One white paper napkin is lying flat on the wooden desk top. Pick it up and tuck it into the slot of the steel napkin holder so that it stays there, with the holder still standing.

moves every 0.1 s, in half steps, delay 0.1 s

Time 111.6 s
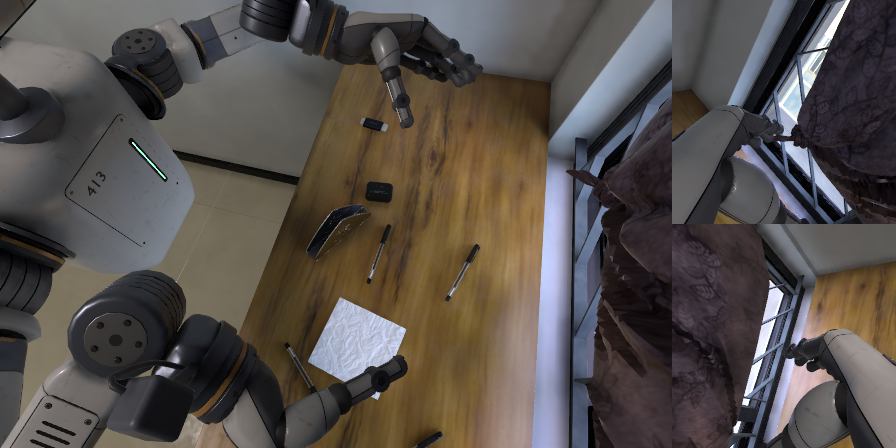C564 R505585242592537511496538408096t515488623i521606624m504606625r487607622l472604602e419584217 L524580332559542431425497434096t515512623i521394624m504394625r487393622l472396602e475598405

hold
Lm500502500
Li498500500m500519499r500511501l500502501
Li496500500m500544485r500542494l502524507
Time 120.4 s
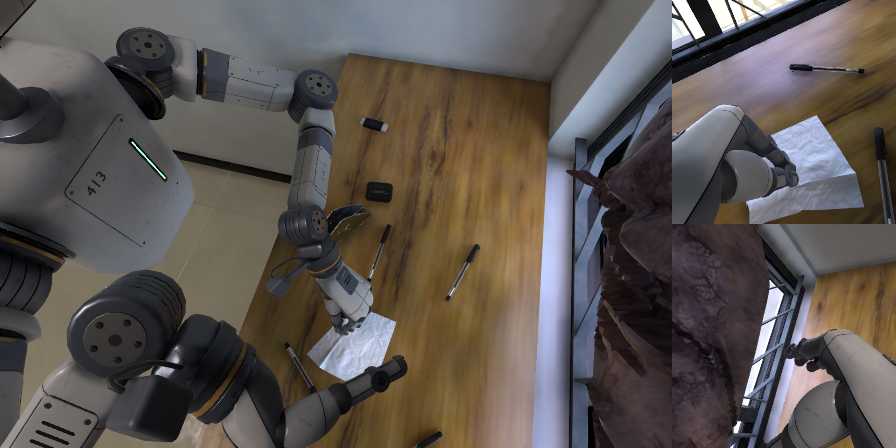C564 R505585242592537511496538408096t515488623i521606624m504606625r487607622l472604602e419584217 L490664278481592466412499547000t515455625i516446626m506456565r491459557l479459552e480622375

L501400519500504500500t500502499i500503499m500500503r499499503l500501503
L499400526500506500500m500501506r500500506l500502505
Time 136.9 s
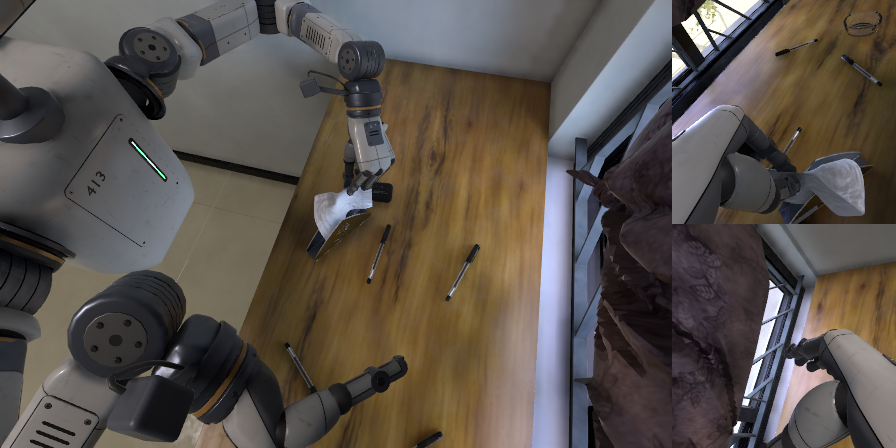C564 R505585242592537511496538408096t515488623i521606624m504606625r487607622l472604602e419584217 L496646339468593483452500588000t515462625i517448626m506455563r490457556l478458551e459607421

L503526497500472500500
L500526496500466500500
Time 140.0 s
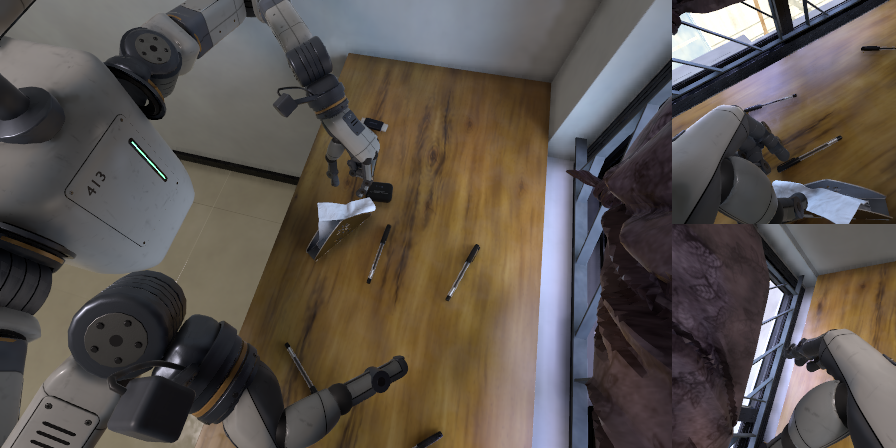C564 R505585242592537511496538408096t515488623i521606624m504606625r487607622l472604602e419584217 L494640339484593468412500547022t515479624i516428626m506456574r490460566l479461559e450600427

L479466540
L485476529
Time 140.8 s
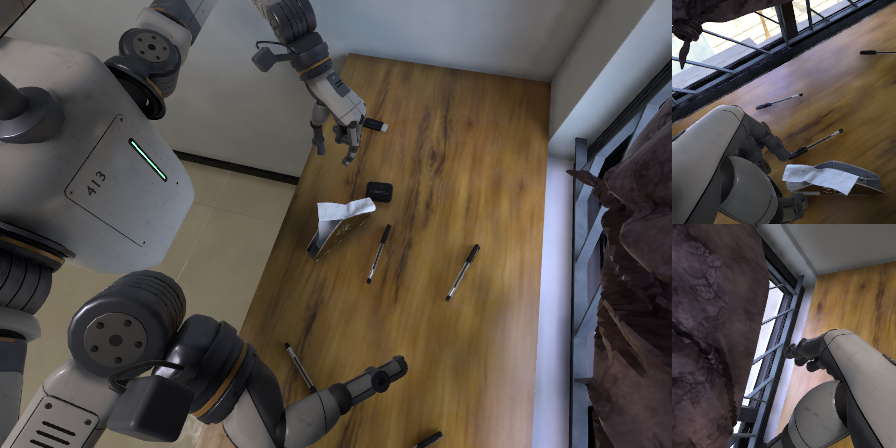C564 R505585242592537511496538408096t515488623i521606624m504606625r487607622l472604602e419584217 L489631348483593469412500547022t515479624i516428626m506456574r490460566l479461559e438590432

hold
hold
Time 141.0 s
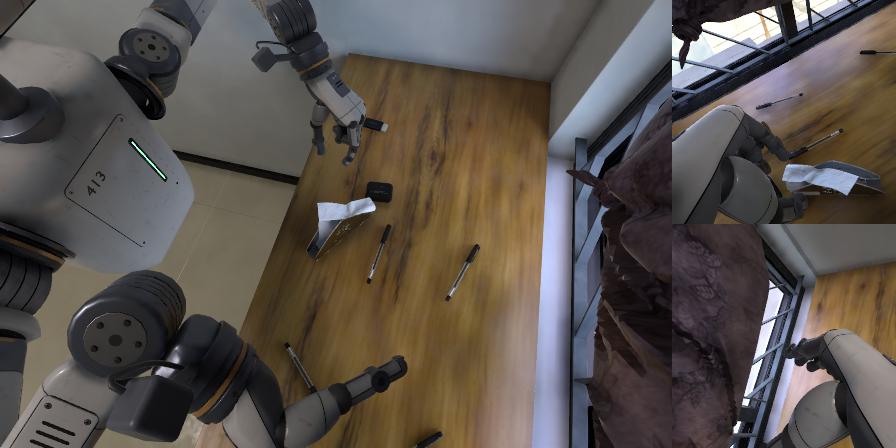C564 R505585242592537511496538408096t515488623i521606624m504606625r487607622l472604602e419584217 L489631348483593469412500547022t515479624i516428626m506456574r490460566l479461559e438590432

hold
hold
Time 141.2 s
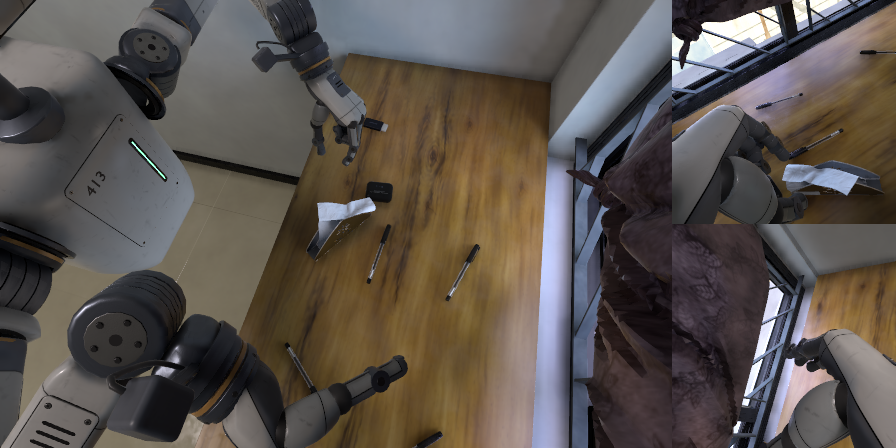C564 R505585242592537511496538408096t515488623i521606624m504606625r487607622l472604602e419584217 L489631348483593469412500547022t515479624i516428626m506456574r490460566l479461559e438590432

done
